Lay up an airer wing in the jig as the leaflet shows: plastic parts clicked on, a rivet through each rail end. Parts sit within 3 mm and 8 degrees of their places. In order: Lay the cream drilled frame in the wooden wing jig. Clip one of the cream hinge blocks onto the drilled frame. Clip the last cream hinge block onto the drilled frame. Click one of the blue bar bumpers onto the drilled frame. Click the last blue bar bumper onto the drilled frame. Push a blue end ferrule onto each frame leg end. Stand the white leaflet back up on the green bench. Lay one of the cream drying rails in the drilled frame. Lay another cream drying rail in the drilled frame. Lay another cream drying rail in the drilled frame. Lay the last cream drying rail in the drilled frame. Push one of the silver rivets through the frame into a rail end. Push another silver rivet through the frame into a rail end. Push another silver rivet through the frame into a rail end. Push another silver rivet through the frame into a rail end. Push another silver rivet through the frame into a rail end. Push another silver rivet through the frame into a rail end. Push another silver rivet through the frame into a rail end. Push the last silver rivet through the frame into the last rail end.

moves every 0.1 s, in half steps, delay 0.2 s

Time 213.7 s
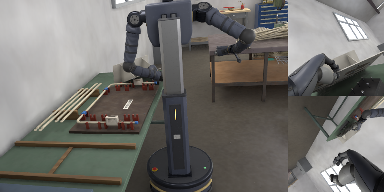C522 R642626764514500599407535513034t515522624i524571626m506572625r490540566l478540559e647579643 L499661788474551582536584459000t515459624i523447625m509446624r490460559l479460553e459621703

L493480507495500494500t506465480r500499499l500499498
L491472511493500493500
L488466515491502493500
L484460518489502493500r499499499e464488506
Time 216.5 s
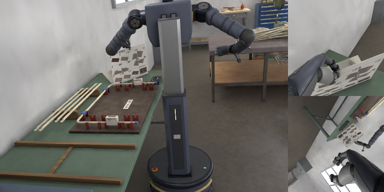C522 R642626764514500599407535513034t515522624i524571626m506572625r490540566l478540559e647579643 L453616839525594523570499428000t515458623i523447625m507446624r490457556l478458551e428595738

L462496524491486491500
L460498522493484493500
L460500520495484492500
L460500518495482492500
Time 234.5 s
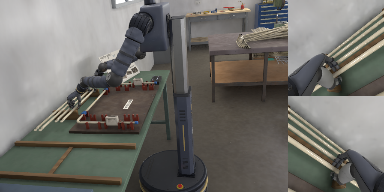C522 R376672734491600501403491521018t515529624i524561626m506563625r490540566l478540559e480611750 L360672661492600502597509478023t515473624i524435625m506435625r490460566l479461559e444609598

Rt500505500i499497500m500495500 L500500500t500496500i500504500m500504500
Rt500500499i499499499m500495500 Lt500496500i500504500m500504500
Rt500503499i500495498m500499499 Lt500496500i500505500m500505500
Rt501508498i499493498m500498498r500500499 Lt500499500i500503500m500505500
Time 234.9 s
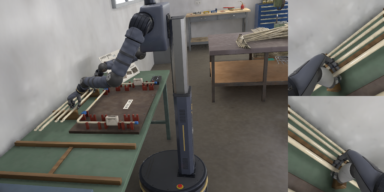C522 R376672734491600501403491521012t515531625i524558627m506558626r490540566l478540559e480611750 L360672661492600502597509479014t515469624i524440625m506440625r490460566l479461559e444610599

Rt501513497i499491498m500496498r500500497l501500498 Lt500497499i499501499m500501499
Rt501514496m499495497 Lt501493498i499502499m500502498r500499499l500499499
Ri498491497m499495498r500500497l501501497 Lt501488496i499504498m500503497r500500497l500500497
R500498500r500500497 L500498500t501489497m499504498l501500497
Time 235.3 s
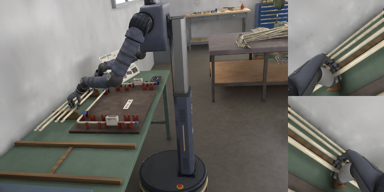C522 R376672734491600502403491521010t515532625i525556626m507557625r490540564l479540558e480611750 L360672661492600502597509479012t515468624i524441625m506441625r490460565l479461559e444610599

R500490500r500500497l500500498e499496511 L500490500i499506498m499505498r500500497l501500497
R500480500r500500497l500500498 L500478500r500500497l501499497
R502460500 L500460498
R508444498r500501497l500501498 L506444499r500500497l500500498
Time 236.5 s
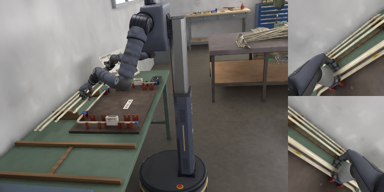C522 R404657728491600502403491522010t515532625i524556626m506557625r490541557l478542551e501613760 L388657655491600502597509479010t515467624i524442625m506442625r490459557l479460552e457611581

R623502474e597490511 L623502474
R623502474e597484509 L625502471
R623502474e597478507 L623502472
R623500474e594470506 L623500474
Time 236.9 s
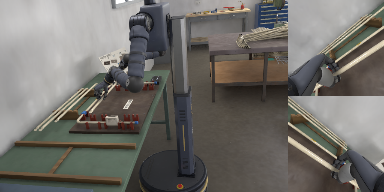C522 R430657722491600501403491522010t515532625i524556626m506557625r490542556l478542551e522612763 L414657649491600502597509479010t515467624i524442625m506442625r490457556l478458551e474610570

R621500474e594464506 L621502474
R621500474e592458504 L621502474
R623502474e587452503 L623500474
R623502474e582446500 L623500474
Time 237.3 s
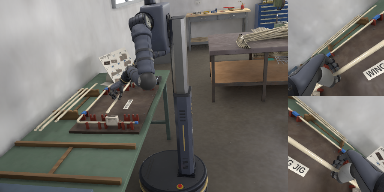C522 R456657716491600501403491522010t515532625i524556626m506557625r490542556l478542551e543606765 L440657643491600502597509479010t515467624i524442625m506442625r490457556l478458551e491605560

R617508475e574446498 L617508475
R603516477e561452497 L603516477
R568536485e533474494 L568534485
R532550494 L530550495500502500500
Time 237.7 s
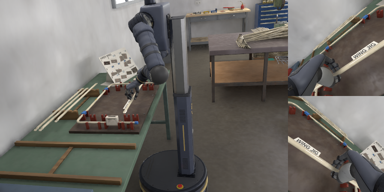C522 R482658711491600501403491522010t515532625i524556626m506557625r490542556l478542551e561595765 L466658638491600502597509479010t515467624i524442625m506442625r490457556l478458551e506596553

R506544499 L506546499t500490497
R498528500 L498528500
R500514500 L500512500
R502504500 L502504500
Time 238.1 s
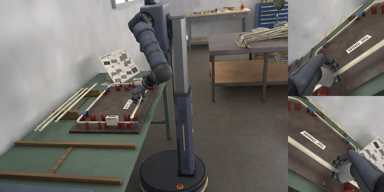C522 R488666709491600501403491521010t515532625i524556626m506557625r490542556l478542551e565593763 L472667636491600502597509478010t515467624i524442625m506442625r490457556l478458551e510594553

hold
hold
R497506505 L499508502
R496512507 L497516505
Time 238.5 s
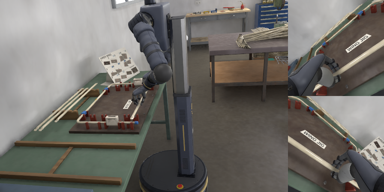C522 R488668709491600502403491522010t515532625i524556626m506557625r490542556l478542551e565593763 L472668636491600502597509478010t515467624i524442625m506442625r490457556l478458551e510595554

R497514505 L499520504
R499514502 L500518502e493508506
R499510496 L499510496
R498504492 L498504492
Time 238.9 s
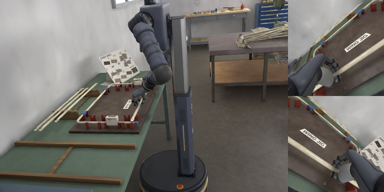C522 R488670710491600501403491522010t515532625i524556626m506557625r490542556l478542551e564594762 L472671637491600502597509478010t515467624i524442625m506442625r490457556l478458551e510597555

R499504494 L499504494
R500508498 L500506498
R500512502 L500508500
R500510502 L500508502
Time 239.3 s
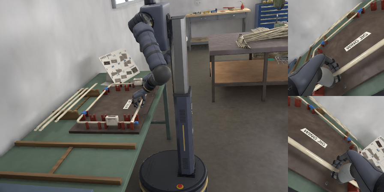C522 R488672709491600502403491521010t515532625i524556626m506557625r490542556l478542551e564595761 L472672636491600502597509478010t515467624i524442625m506442625r490457556l478458551e509596555

R500508502 L500506502
hold
L500502500
hold
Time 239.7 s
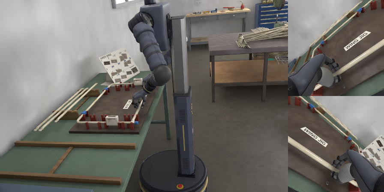C522 R488674710491600501403491521010t515532625i524556626m506557625r490542556l478542551e564595761 L472674637491600502597509478010t515467624i524442625m506442625r490457556l478458551e510597555

hold
Rt500510498i498493498m500497499r500501500 Lt500492498i499504499m500503499
Rt500503499i499498499m500499499 Lt500497500i500501500m500501500
Rt500499500i500501500m500501500r500499500 Lt500501500i500499500m500499500
Rt500498500i500502500m500502500r500499500 Lt500502500i500498500m500498500
Rt500497500i500503500m500503500 Lt500503500i500497500m500497500
Rt500496500i500504500m500504500 Lt500504500i500496500m500496500
Rt500489500i500515499m500512500r500500503l501498502 Lt500511500i500488500m500488500r500502504l500501504
Ri500514499m500513500r500499504l500499503 Lt500509500i500489500m500489500r500501504l500501503
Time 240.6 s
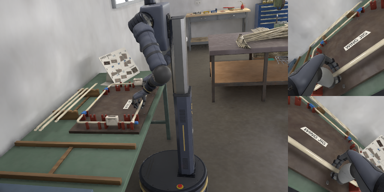C522 R488674710491600502403491521016t514529625i524559626m506560625r490542556l478542551e564595761 L472674637491600502597509478016t515470624i524439625m506439625r490457556l478458551e510597556

Rt500495500r500499507l501498505 Lr500502507l501502506
Rl500499503 Li500497500m500497500l500500503
Rr500500504 Lr500500503l500500503
Rr500500502l500500502 Lr500500502l500500502
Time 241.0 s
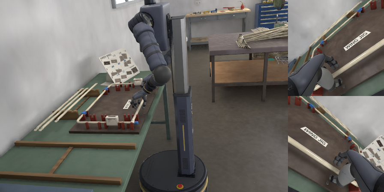C522 R488674710491600502403491521038t514520625i524573625m506573625r490540562l478540555e564595761 L472674637491600502597509478036t514479624i524428625m506428625r490459562l479460556e510597556

Rr500500502 Lr500500502
Rr500500502
R500498500l500500502 L500498500r500500502l500500501
R502488500 L502486500
R502472500l501500501 L501472498
R494446501l501499501 L494446501
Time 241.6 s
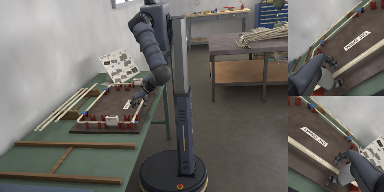C522 R488674710491600502403491521038t514520625i524574625m506573625r490540566l478540558e564595761 L472674637491600502597509478037t514480624i524427625m506427625r490459565l478460558e510597556

R476430504500500502500e494492518 L477430506500500502500l501501501
R435446512e470518512 L436444516501500504500
R395472518501500504500e445546501 L398472527501500504500
R372488523501500504500e427558495 L372488534501500504500
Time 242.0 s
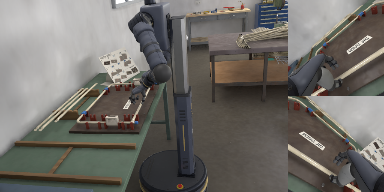C522 R486663710491600502403491522038t514520625i524574625m506573625r490540566l479539560e564593764 L470663637491600502597510478037t514480624i524427625m506427625r490459566l478461559e509595553

R368494524501500504500e417556496 L368492535501500506500
R370496524501500504500e410552495 L372494534501500506500
R372494523501500506500e408546494 L376494531501500506500
R372494523501500506500e405538492 L374494531501500506500
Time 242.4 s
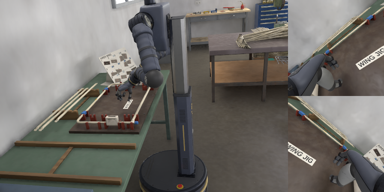C522 R461660714489599502403488521038t514520625i524574625m506573625r490540566l479539560e550604763 L445659643487599503597513478037t514480624i524427625m506427625r490459567l479461560e498603559

R370494524501500506500e403530491 L372494532501500506500
R370496526e403522491 L371492530502500508500
R370496526499500506500e403516489 L373492529502500508500
R372494525500500508500e404510489 L373492527502500508500
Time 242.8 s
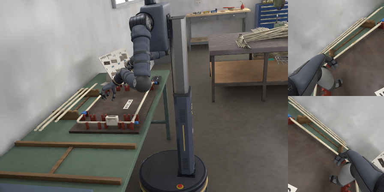C522 R430658720485599504404484521038t514520625i524574625m506573625r490540566l479539560e524613761 L415658651483598504596517478037t514480624i524427625m506427625r490459567l479461560e478611570

R374492525502500508500e404504487 L372492525502500508500
R373492527502500508500e404498485 L374490523502500510500
R374492531502500508500e407492484 L372490517503500512500
R378490538503502512500e417486488 L373492511503500514500
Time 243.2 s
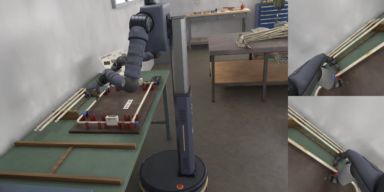C522 R406657725481598504404481521038t514520625i524574625m506573625r490540566l479539560e508615759 L391657656479598504595522478037t514480624i524427625m506427625r490459567l479461560e465613578

R387492544502502518500 L378498507504500516500
R412518544502500518500 L401522506503500512500
R441544537504500516500 L427546504502500508500
R469548524 L460548504
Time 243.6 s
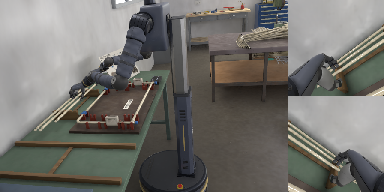C522 R376656734472596506407471521038t514520625i524574625m506573625r490540566l479539560e487612755 L360655659469595507592532479037t514479624i524427625m506427625r490459567l479461560e449611590

R486536510 L482536502
R497520503 L496520499
hold
R502502500
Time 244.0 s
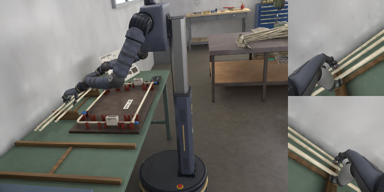C522 R369664739467594507408466521038t514520625i524574625m506573625r490540566l479539560e484612752 L352664660467594507592534479037t514479624i524427625m506427625r490459567l479461560e447611596

hold
R500502500t501506500i500496500m500496500 L500502500t501496500i500504500m500504500
R498508500i500495500m500495500 L498508500t501495500i500505500e496498501
R496514501t500506500i500495500 L496516501t500495500i500505500m500504500e496498507
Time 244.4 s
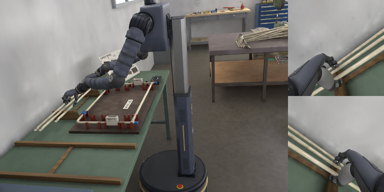C522 R369665738467594507408466521036t515522625i524573625m506573625r490540566l479539560e484612751 L352664660467594507592534479036t515479624i524428625m506428625r490459567l479461560e447611596

R492524502t500505500i500495500m500495500 L492524502t500496500i500505500m500505500e496500516
R488530501t500505500i500495500m500495500 L490532502t500496500i500505500e497502521
R490528500t500505500i500495500m500495500 L490528502t500496500i500505500m500505500e497504519
R492520502t500505500i500495500m500495500 L494520501t500496500i500505500m500505500e498502515
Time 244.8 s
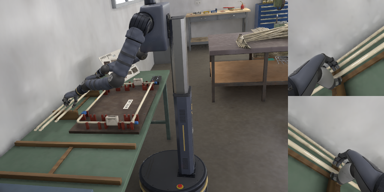C522 R368669739467594507408466521024t515528625i524567625m506567625r490540566l479539560e483612750 L351668661467594507592534479025t515474624i524434625m506433625r490459567l479461560e446611598

Rt500505500i500495500m500495500 L499510502t500496500i500505500
Rt500506500i500494500m500495500 Lt500496500i500505500m500505500
Rt500501499i500494500m500495500 Lt500496500i500506500m500505500
Rt500504499i499499500m500499500 Lt500498500i500500499m500505500
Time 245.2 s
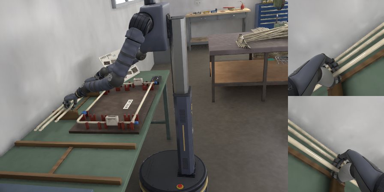C522 R367672739467594507408466521013t515533625i524561626m506561625r490540566l479539560e480612747 L349672661467594507592534479015t515469624i524440626m506439625r490459567l479461560e446611601

Rt500509497i499498498m500498498r500500499l500501499 Li500502499m500500499
Rt501514496i499497498m500497498r500500497l501500497 Lt500493498i499504499m500501499r500500499l500500499
Rt501515496i499494498m500495498l501500497 L500500498t501489497i499506499m500503498r500500497l500500497
R500500500t501513496m500495498r500500497l501500497 Lt501488496i499507498m500505498l501500497
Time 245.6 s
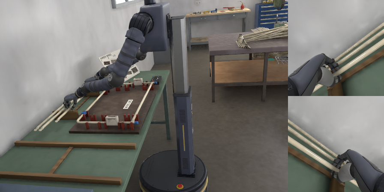C522 R367672739467594507408466521011t515534625i524560625m506560625r490540566l479539559e481612747 L349672661467594507592534479012t515468625i524441625m506441625r490459567l479461560e446611601

Rm500494497r500500497l501500497 Lr500500497
Rr500500497 Lt501489497i498507498m500506498r500500497l501499497
Rr500500497l500500498 Lr500500497
Lr500500497l500500498
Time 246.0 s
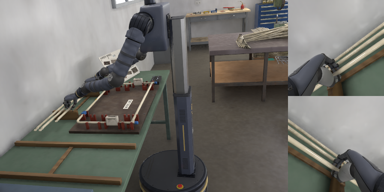C522 R367672739467594507408466521010t515535625i524559626m507560625r490540561l480539555e481612747 L349672661467594507592534479009t516466624i524442626m506442625r490460562l479461555e446611601

Rr500501497l500500498 Lr500500497l500500498
R500498502
Lm499505498r500499497l500499498
Rr500501498l500501499
R500498500
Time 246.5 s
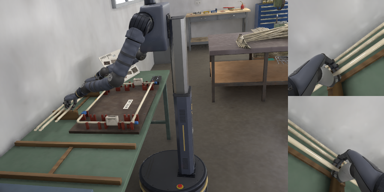C522 R367672739467594507408466521010t515535625i524559626m507560625r490541558l479539553e481612747 L349672661467594507592534479009t515467624i523442626m507442625r490460559l479460553e446611601

Lr499499499l500499499
R500494500r499501499l500501499 L500494500
R500488500 L500486500
R502472501 L500470500t500488497r500499499l500499499
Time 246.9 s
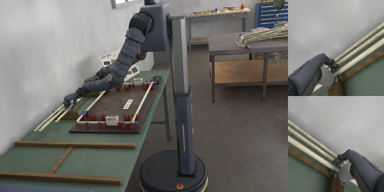C522 R366672739467594507408466521010t515535624i524559626m507560625r490542556l478540552e480612747 L349672661467594507592534479009t515467624i523442626m506442625r490458557l478459551e446611601

R502454500 L502454500
R516444496 L516442496
R539440492 L541440490
R572454484e563508540 L572454484e539506441
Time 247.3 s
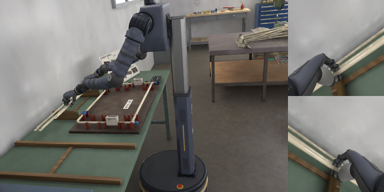C522 R367665739467594507408466521010t515535624i524559626m507560625r490542556l478541551e482611749 L350665661467594507592534479009t515466625i523442626m506442625r490458556l478458551e445610599

R602476479 L601478477e558512436
R619494475 L617494473e575512436
R623500474 L623500472e582510441
R621500474 L621500472e583504444
